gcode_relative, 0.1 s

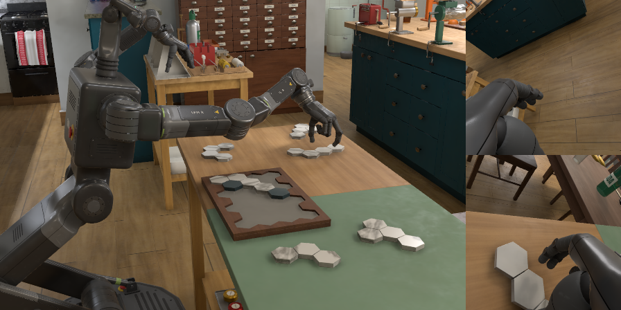R 737 -145 45, 0 0 -100, 64 -77 0, 64, tips 15 7 125, 24 86 126, 6 87 125, -10 40 66, -21 39 60. L 440 484 213, 0 -1 -100, -96 -26 0, 96, tips 15 12 123, 21 -106 124, 4 -106 125, -13 -107 122, -28 -104 102. Base. Camera -191 -1654 640, 35 87 -34, 93 -38 -3

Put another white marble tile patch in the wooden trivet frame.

T1 G91 G1 X0.0 Y0.0 Z0.0 A0.0 B0.0 C0.0 S64.2
